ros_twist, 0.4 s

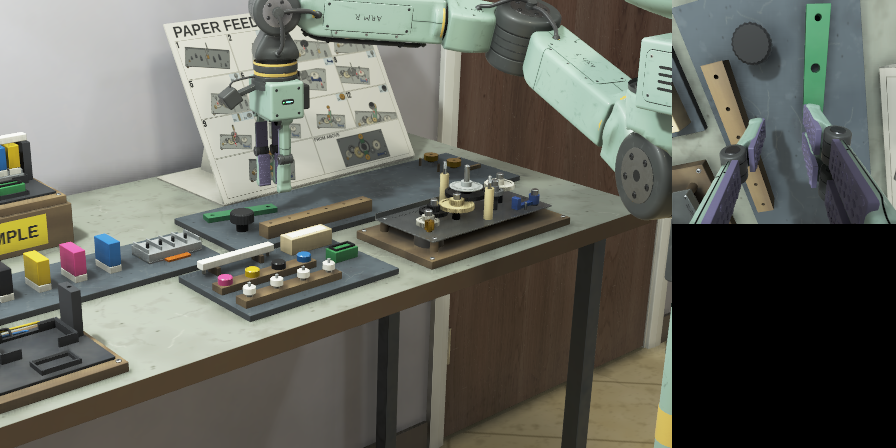R 759 204 74, -2 0 -100, 97 -24 -2, 32. Base. Camera -505 1156 570, 72 -61 -34, -64 -77 1

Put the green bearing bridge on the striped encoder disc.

twist: {linear: {x: 0.086, y: 0.087, z: -0.049}, angular: {x: 0.00, y: 0.01, z: 0.03}}
gripper: {position: 0.032}
cmd_vel: {linear: {x: 0.000, y: 0.000}, angular: {z: 0.000}}
